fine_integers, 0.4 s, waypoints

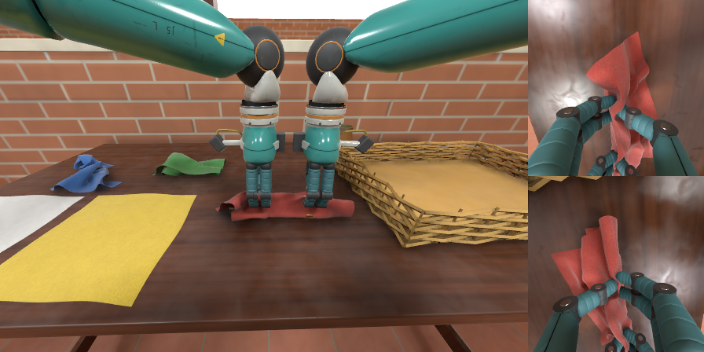R 487 -96 49, -2 0 -100, -100 5 2, 0, tips 0 -7 141, 12 8 144, -12 8 144. L 485 6 50, -2 -1 -100, 100 -5 -2, 0, tips 0 7 143, 12 -8 145, -12 -7 145. Base. Head 0 29. Camera 199 0 259, 88 0 -48, 0 -100 0
48721,-9610,4881,21480,-22692,-188,0,0,-652,14129,1151,784,14390,-1152,784,14365,48539,629,4994,-22737,-21581,297,0,0,739,14262,1152,-797,14465,-1151,-705,14496,0,0,0,6,5002

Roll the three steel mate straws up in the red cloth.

48671,-9609,5721,21482,-22678,-209,0,0,-52,13929,1152,184,14190,-1151,184,14165,48538,623,5762,-22750,-21548,317,37,0,-204,13857,1151,13,14163,-1151,96,14196,5,-4,-1,11,5002
